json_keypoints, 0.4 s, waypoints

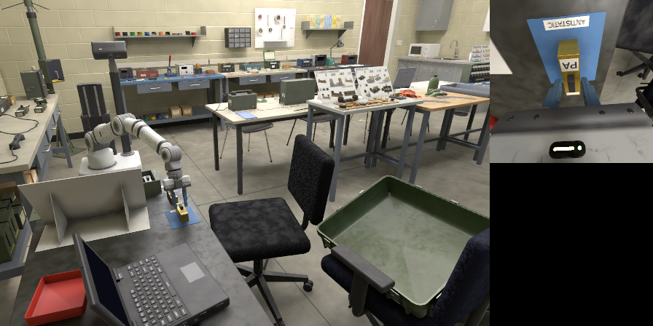R 795 339 760, 36 2 -93, -7 100 0, 34. Base. Camera 1983 175 1448, -86 34 -39, 37 93 -1
{"arm": {"points": [751.5, 336.0, 871.5, 797.1, 311.9, 759.8, 793.1, 366.1, 759.7]}, "base": [0.0, 0.0, 0.000]}

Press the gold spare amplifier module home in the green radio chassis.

{"arm": {"points": [751.0, 336.8, 871.1, 795.4, 329.6, 759.4, 793.8, 349.9, 759.3]}}
